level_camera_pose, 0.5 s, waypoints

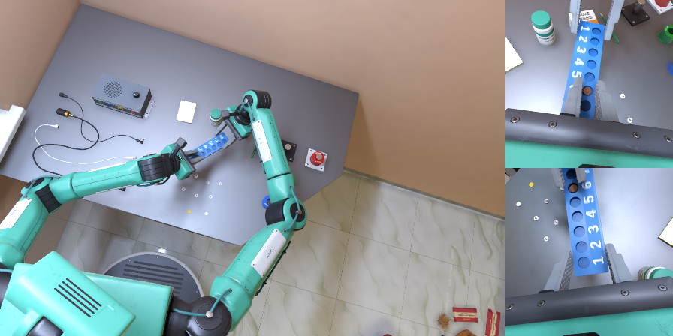R 73 1283 484, -47 82 -33, -58 0 82, 45. L -12 1271 414, 59 68 43, 59 0 -81, 18. Camera 1413, 13 95 28, 99 -14 0
R518821371453582467442500582045 L497818353559568543559500419018

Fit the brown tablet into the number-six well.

R518821371453582467442500582035 L495808352560568543558500419036
